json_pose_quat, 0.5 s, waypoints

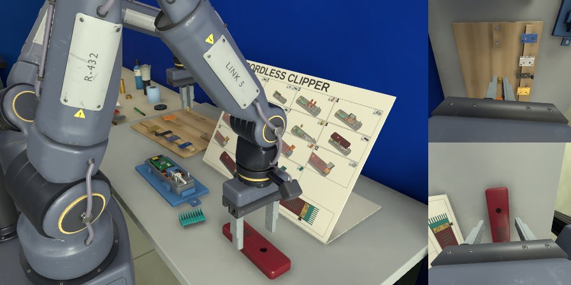R 348 -298 40, 0 0 -100, -100 2 0, 68. L 526 235 103, 0 1 -100, -100 0 0, 10. Base. Camera 17 -665 469, 50 74 -44, 82 -57 -3
{"right": {"position": [0.348, -0.298, 0.040], "rotation": [0.001, 0.700, -0.714, 0.001], "gripper": 0.068}, "left": {"position": [0.526, 0.235, 0.103], "rotation": [0.005, -0.706, 0.708, 0.002], "gripper": 0.010}, "base": [0.000, 0.000, 0.000]}

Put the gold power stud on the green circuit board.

{"left": {"position": [0.386, 0.101, 0.097], "rotation": [0.000, -0.707, 0.707, 0.000], "gripper": 0.007}}
